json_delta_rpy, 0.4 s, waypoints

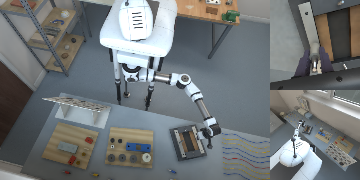R 511 579 89, -1 0 -100, 39 -92 0, 20. Base. Camera 888 140 1284, -48 -8 -87, -22 98 3

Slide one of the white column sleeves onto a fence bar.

{"arm": {"position": {"x": 0.4, "y": -0.9, "z": -7.8}, "rotation": {"roll": -0.3, "pitch": -0.1, "yaw": 0.0}, "grip": 0.31}, "base": {"forward": 0.0, "left": -0.1, "turn_left": 0.0}}
